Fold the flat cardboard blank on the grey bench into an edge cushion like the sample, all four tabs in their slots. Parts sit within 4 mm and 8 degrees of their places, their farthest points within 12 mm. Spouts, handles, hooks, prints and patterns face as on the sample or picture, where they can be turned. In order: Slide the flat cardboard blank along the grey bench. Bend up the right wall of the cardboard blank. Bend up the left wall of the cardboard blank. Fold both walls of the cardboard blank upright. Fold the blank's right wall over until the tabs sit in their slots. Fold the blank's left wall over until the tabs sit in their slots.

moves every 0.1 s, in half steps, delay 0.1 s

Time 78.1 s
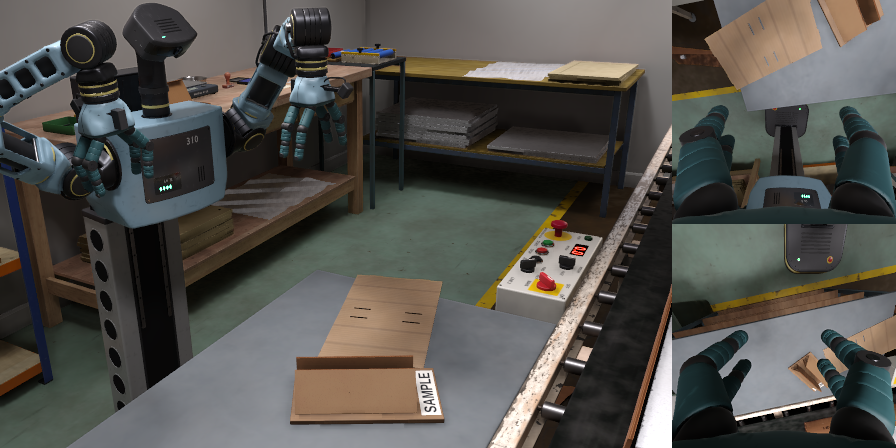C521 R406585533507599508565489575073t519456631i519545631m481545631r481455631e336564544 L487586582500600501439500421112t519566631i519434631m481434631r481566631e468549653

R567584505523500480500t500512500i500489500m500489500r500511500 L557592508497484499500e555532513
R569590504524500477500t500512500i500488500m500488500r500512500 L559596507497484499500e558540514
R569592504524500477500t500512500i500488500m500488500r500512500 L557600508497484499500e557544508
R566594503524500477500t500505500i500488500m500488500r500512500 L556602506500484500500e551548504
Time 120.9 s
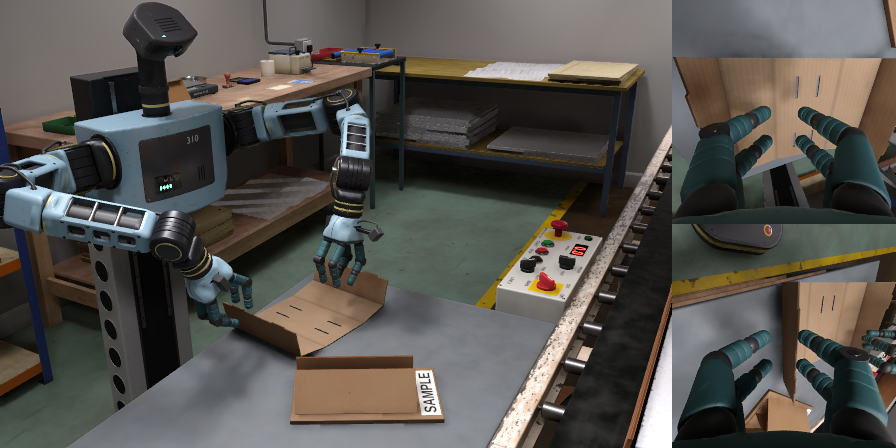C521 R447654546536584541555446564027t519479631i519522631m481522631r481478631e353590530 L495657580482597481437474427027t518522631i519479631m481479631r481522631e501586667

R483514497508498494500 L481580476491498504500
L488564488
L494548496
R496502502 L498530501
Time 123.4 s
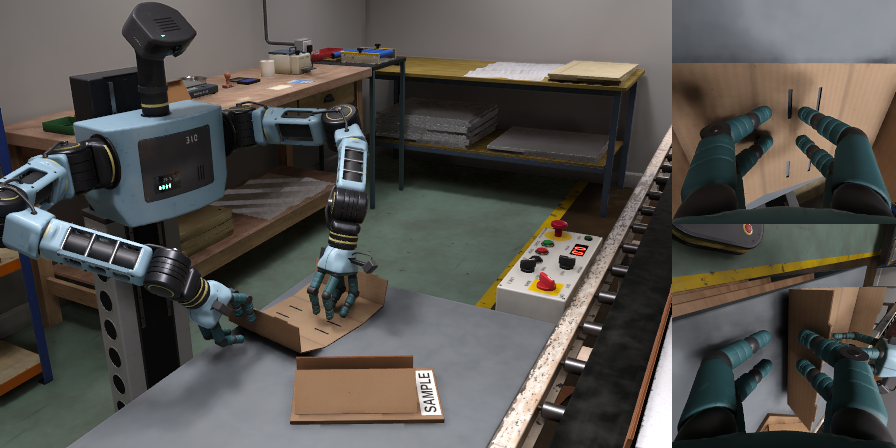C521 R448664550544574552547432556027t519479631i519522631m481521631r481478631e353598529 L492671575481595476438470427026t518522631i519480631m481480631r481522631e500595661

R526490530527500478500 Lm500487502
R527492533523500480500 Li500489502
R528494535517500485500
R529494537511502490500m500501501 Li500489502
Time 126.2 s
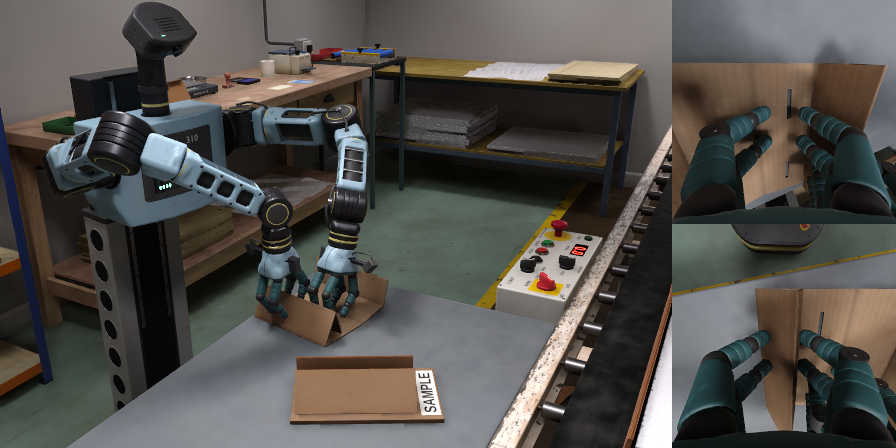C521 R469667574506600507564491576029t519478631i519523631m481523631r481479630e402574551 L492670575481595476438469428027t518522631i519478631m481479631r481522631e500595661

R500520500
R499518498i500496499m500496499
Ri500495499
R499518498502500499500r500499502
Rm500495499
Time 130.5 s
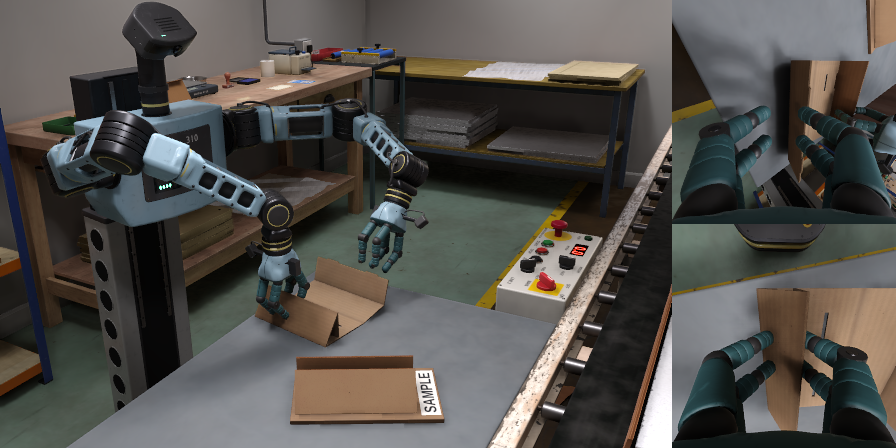C521 R469668574506600505564492576021t519483629i519519631m481519630r481483628e403574551 L516657605463582456447443438028t518522631i519478631m481478631r481522631e505598697

L502502499
hold
L501510497
L501524497502500499500e499500489
L497538495501500502500
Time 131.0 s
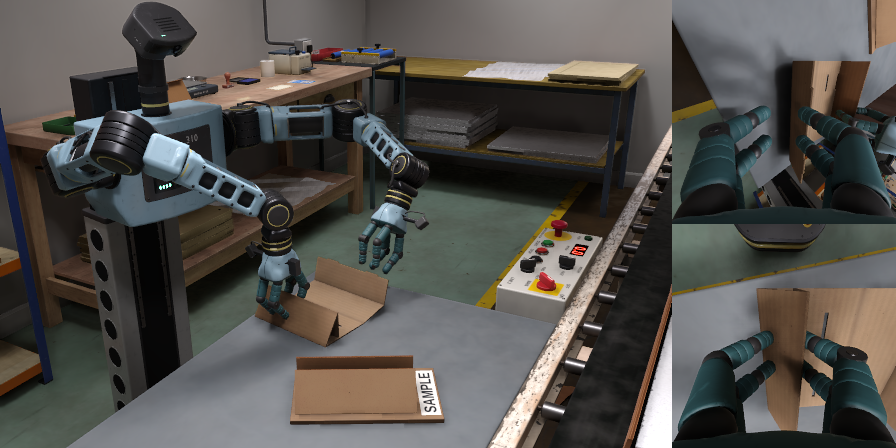C521 R469668574506600505564492576021t519483629i519519631m481519630r481483628e403574551 L517658605463582456447443438028t518522631i519478631m481478631r481522631e505598697

L493542490497500504500
L486538485494500505500
L484522481490500507500
L483510479487500511500
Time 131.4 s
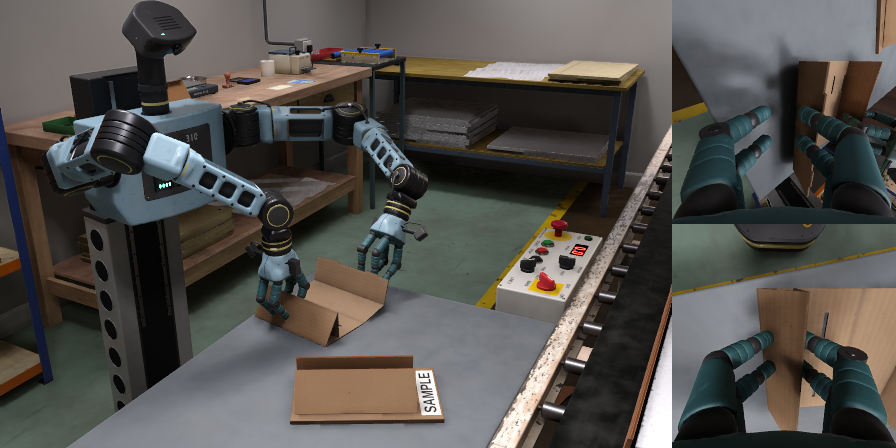C521 R469668574506600505564492576021t519483629i519519631m481519630r481483628e404574551 L515664603462581455447441439028t518522631i519478631m481478631r481522631e505600695

L482498477486500511500
L481492478483500515500
L480488477480500519500
L479490475475500521500t500500501
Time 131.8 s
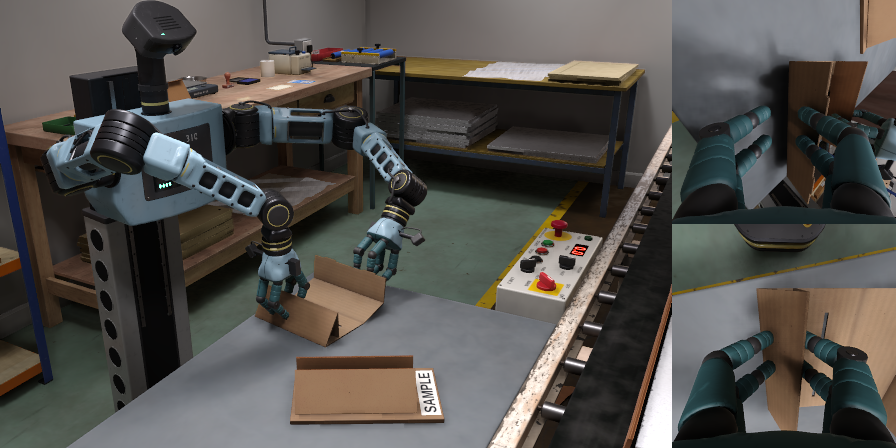C521 R469668574506600505564492576021t519483629i519519631m481519630r481483628e404574551 L512664600457574449452433444027t518522631i519478631m481478631r481522631e505603694

L477492471472500525500
L473496468475500521500t501500501
L473496467481500516500
L472496465
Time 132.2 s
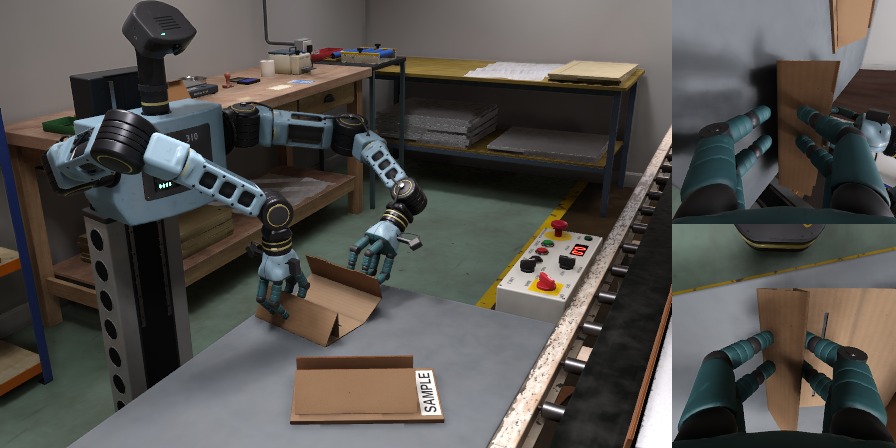C521 R469668574506600505564492576021t519483629i519519631m481519630r481483628e404574551 L508662595448561440460421454026t519521631i519478631m481478631r481521631e504607694

L473496467
L473496467t500501500
L470498466
L470500466504500498500
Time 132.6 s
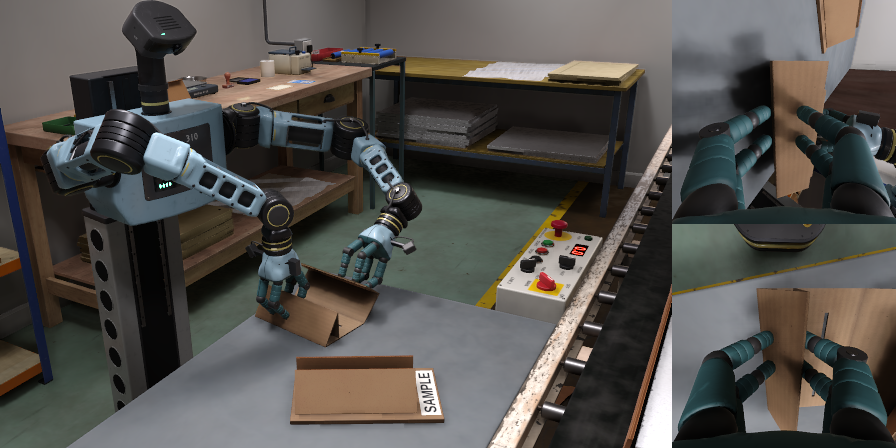C521 R469668574506600505564492576021t519483629i519519631m481519630r481483628e404574551 L504661590447557438462418457026t519521631i519478631m481478631r481521631e504609692

L473504467508500494500t500502500e504484471
L473506468514500489500
L474508470523500482500
L476508474529500477500t499501500
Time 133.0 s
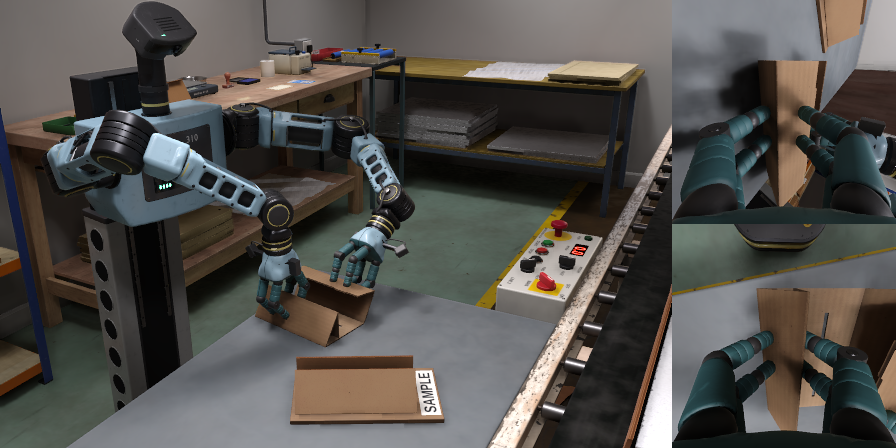C521 R469668574506600505564492576021t519483629i519519631m481519630r481483628e403574551 L500661585449562440460421453028t519522631i519478631m481478631r481522631e505607688

L481510478532500471500t499500500
L483508479534500470500
L484508481536500469500
L485508483538500468500t500499500
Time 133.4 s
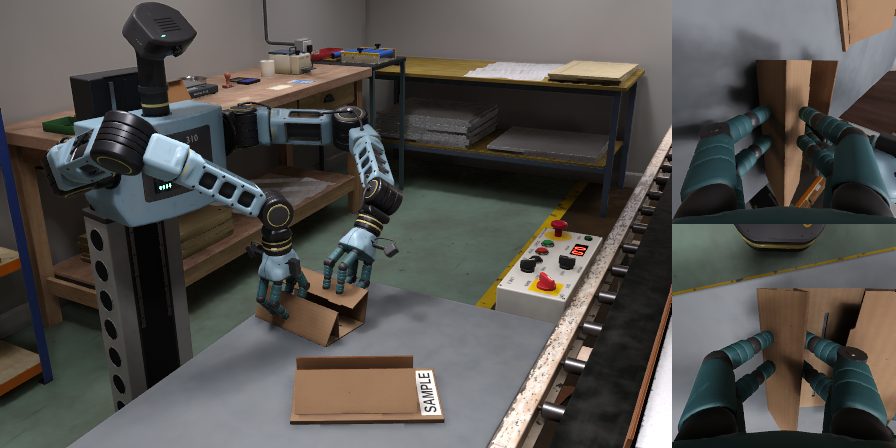C521 R469668574506600505564492576021t519483629i519519631m481519630r481483628e403574551 L497662582458577452450437441028t518523631i519478631m481478631r481522631e505600681

L487508482537500466500r500499500
L487508482537500466500
L488510484536500469500t500499500
L488512484534500470500t501498500
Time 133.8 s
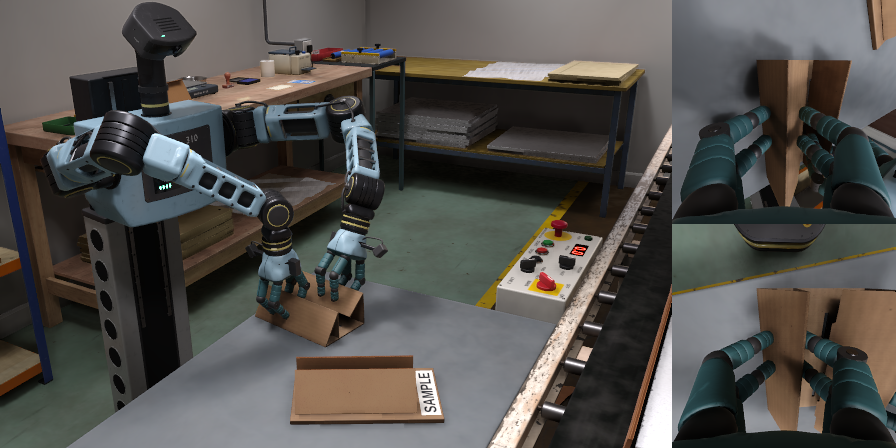C521 R469668574506600505564492576021t519483629i519519631m481519630r481483628e403574551 L494663579473591468441458431028t518522631i519478631m481478631r481522631e503592670

L489514486532500471500
L491516486531500472500r500498500
L492518488530498474500e460480426
L493518490523498480500
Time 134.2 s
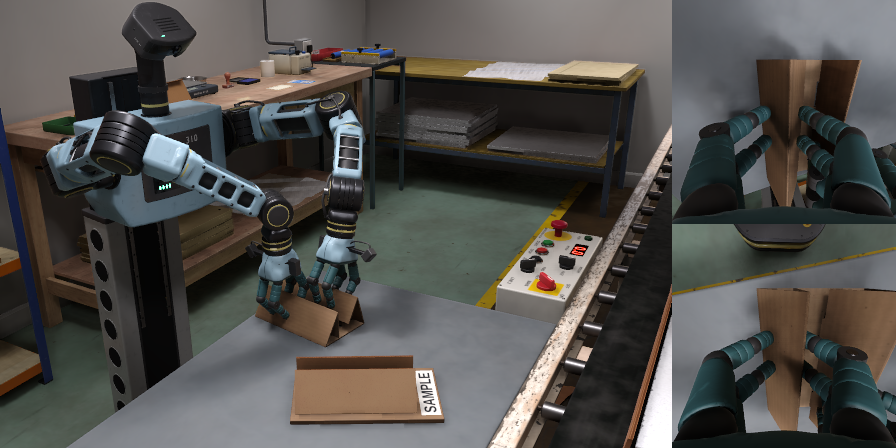C521 R469668574506600506564492576021t519483629i519519631m481519630r481483628e403574551 L493665577487598485436480426027t519522631i519478631m481478631r481522631e498587659

L496518491
L496518493507500492500t500499501
L497518495
L501518497t499499500
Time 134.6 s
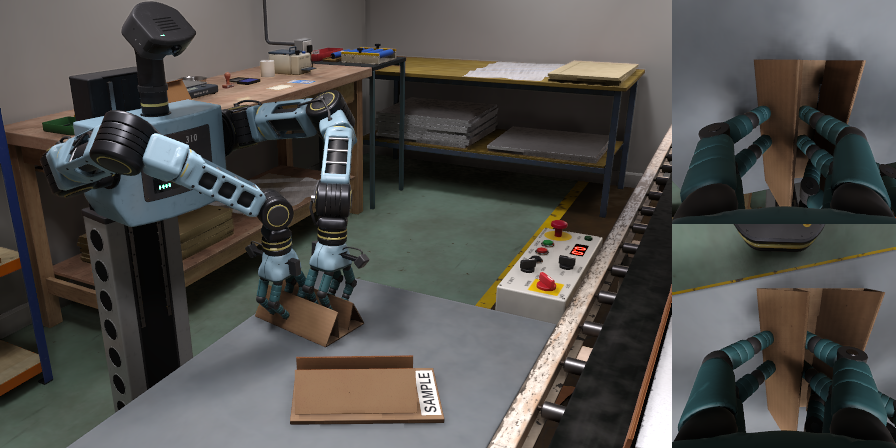C521 R469668574506600506564492576021t519483629i519519631m481519630r481483628e404574551 L491667575494600493435491424027t519522632i519479631m481478631r481522631e493585651

L503520501
L504520503t499498499m500500501
L504520503t500498499
Lr500497499
hold
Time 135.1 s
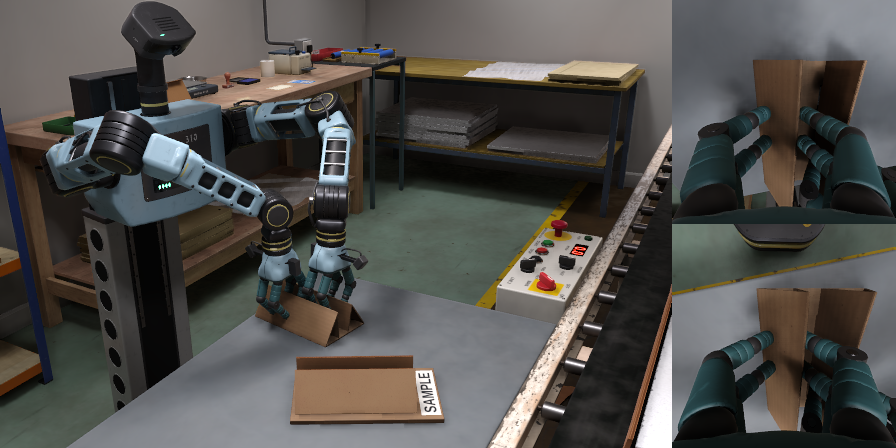C521 R469668574506600506564492576021t519483629i519519631m481519630r481483628e404574551 L491668575495600493435492424027t518522631i519479630m481479630r481523631e493586650

Li500499501
Lt500497499
L504518503i500501500m500501500r500495499
L506518504t500493498i500507498m500507498r500490497
L508518507t500494498
L509518509r500491498
L509518509
L508516507
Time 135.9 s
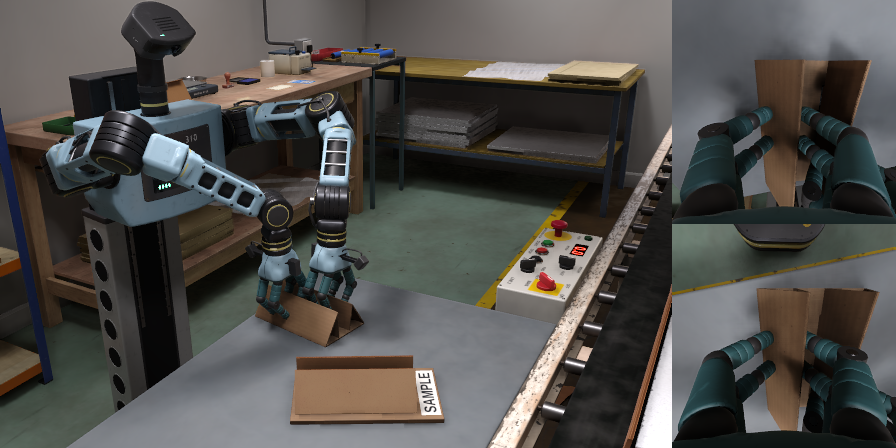C521 R469668574506600506564492576021t519483629i519519631m481519630r481483628e404574551 L492668576495600493435491424024t518521630i519481629m481481629r481521630e493586651

Lt500494499i500506500m500506500r500491498
Li500506499m500506499r500490497
Lt500493498r500489496
L503516501t500492498i500506499m500506499r500487496
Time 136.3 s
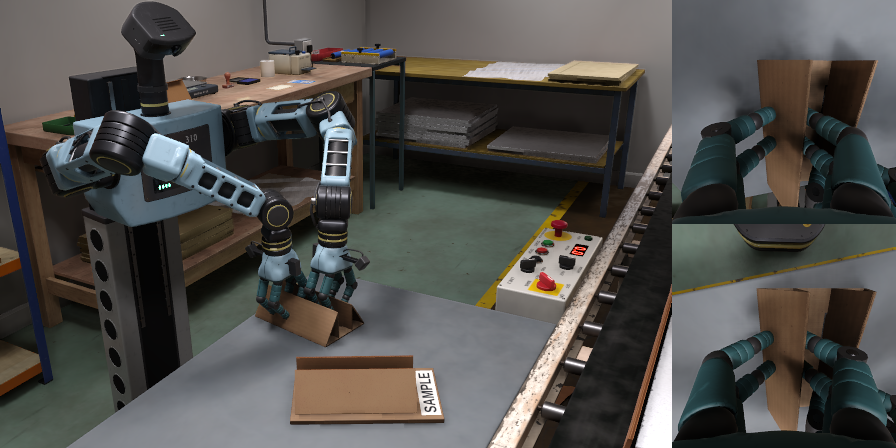C521 R469668574506600506564492576021t519483629i519519631m481519630r481483628e404574551 L492668576495600493435491424020t518520630i519484629m481484628r481520630e494586651

L502518499t500491497i500507498m500507498r500486495
L499520498t500490497i500509498m500509498r500484495
L498522496t500490497i500511497m500511497
L498522496t500489497i500512496m500512496r500483494
Lt500489496i500513495m500513495r500482493
hold
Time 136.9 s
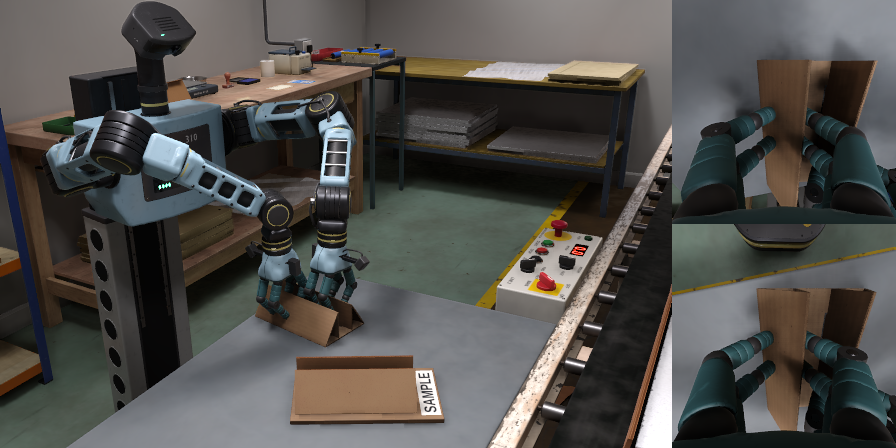C521 R469668574506600505564492576021t519483629i519519631m481519630r481483628e404574551 L492668576495600493435492424019t518519630i519484629m481484628r481519630e493586651

hold
Rt500505499i500491497m500491497r500507498 L502518499t500495498i500507498m500507498r500491497
R500514500504502500500t500499500i500499500m500499500r500499500 L503516501t500501500i500501500m500501500r500501500
R497510499t500498500i500502500m500502500r500498500 L504512503497500504500t500503500i500498500m500498500r500503500
R496506497t500496500i500504500m500504500r500496501 L504506505t500504501i500496501m500496501r500504501
R496496495504500498500t500489501i500511500m500511500r500488502 L504496505497500504500t500510500i500488502m500488502r500510500
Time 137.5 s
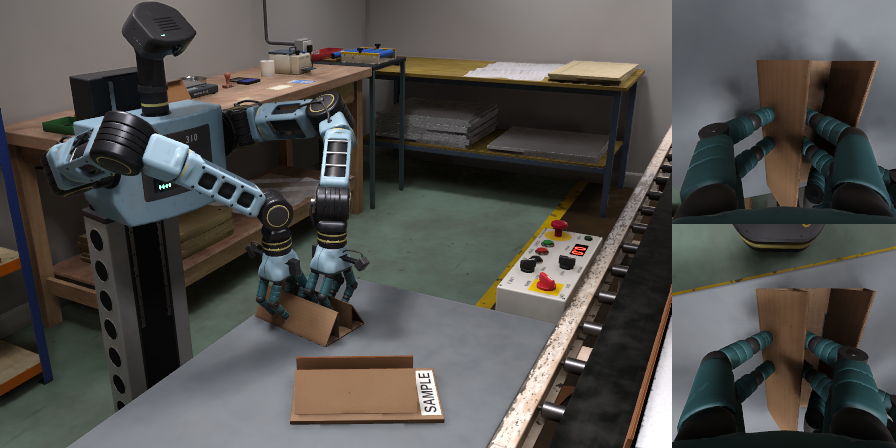C521 R469668574506600506565491576023t519481629i519521631m481520631r481482628e403574551 L492668576495600493435492424022t518521630i519483628m481483627r481521630e493586651

R494486496505500496500t500486502i500512500m500513500r500484503 L504484505495500504500t500511501i500484504m500484504r500512501
R494466496506500495500i500508500m500509500r500484503 L504464507494500505500i500485503m500486503r500509501
R489448496507500492500t500496501m500504500r500494502 L503448510492500506500t500503501i500493502m500493502r500504501
R487430491509500491500 L507430514491500509500i500498500m500498500r500501500
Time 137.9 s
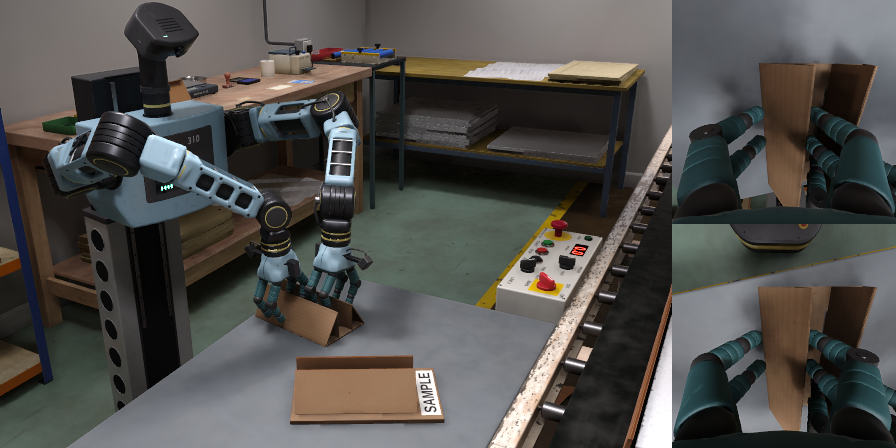C521 R468667573507599509565489575047t519468631i519531631m481531631r481469630e401573549 L493667576493599491435489425046t518532631i519470631m481470631r481531631e495585653

R484418486511500490500 L513418518491500509500
R482412477512500492500 L518412523491500509500i500501500
R478412477510500493500 L519412526491500509500
R473418473508500494500 L523416529493500508500
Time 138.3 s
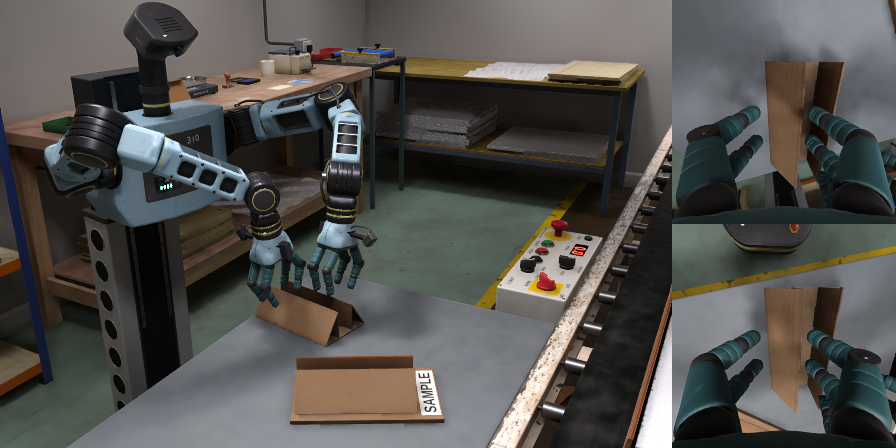C521 R466655572513598514564481575048t519468631i519532631m481532631r481467631e392569546 L495655579488598486436482425048t518532631i519468631m481468631r481532631e497581660

R473424473506500495500 L524424531493500508500e508476543
R481448478 L518446523
R488472488504500498500
L503490505
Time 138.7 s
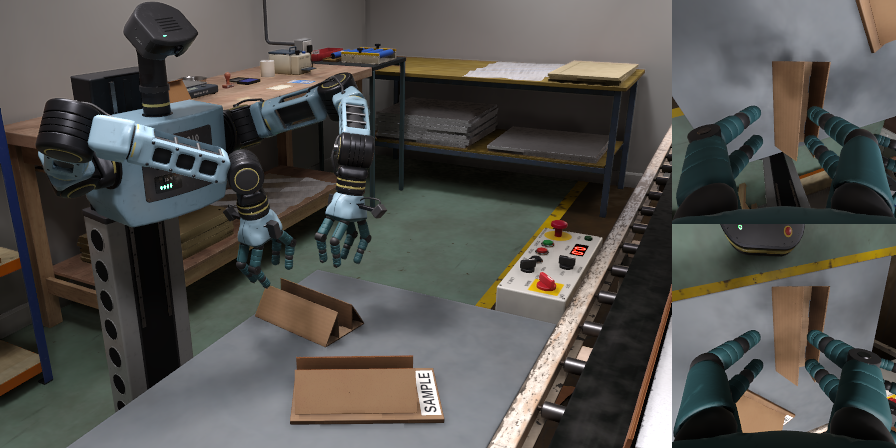C521 R463643567516597518563476574048t519468631i519532631m481532631r481468631e383566542 L498643583485597482437476426048t518532631i519468631m481468631r481532631e499577668

hold
hold
hold
hold
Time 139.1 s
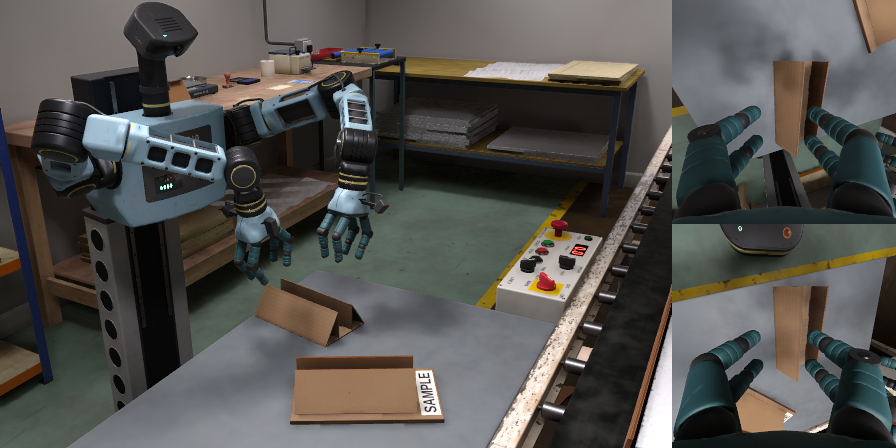C521 R462641567516597518563475573048t519468631i519532631m481532631r481468631e381566542 L499642583484597482437476426048t518532631i519468631m481468631r481532631e499576669

hold
hold
hold
hold
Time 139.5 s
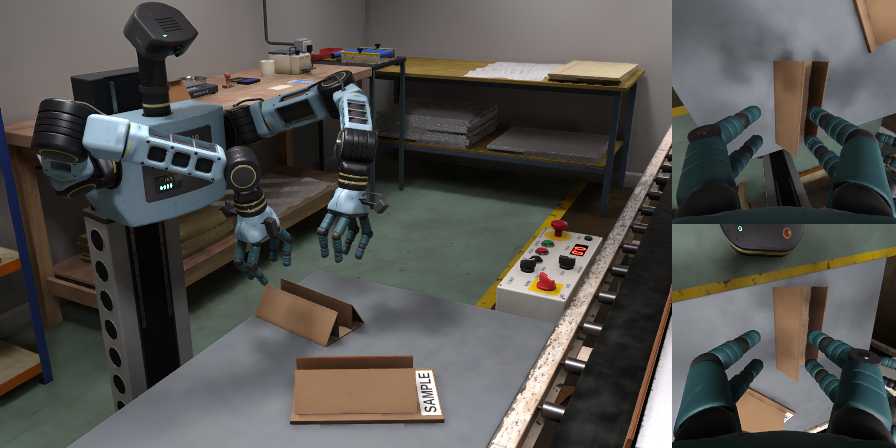C521 R462641567516597518563475573048t519468631i519532631m481532631r481468631e382566542 L499642583484597482437476426048t518532631i519468631m481468631r481532631e499576669

hold
hold
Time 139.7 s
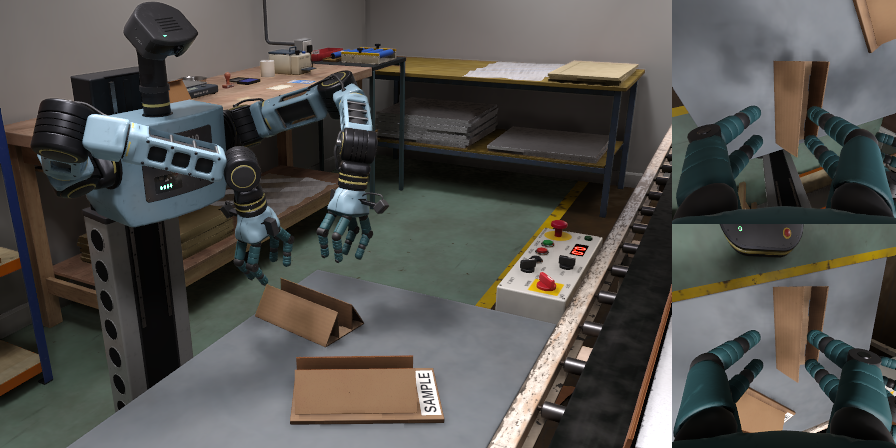C521 R462642567516597518563475573048t519468631i519532631m481532631r481468631e382566542 L499642583484597482437476426048t518532631i519468631m481468631r481532631e499576669

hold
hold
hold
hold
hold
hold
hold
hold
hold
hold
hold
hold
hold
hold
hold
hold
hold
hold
R498498501
done
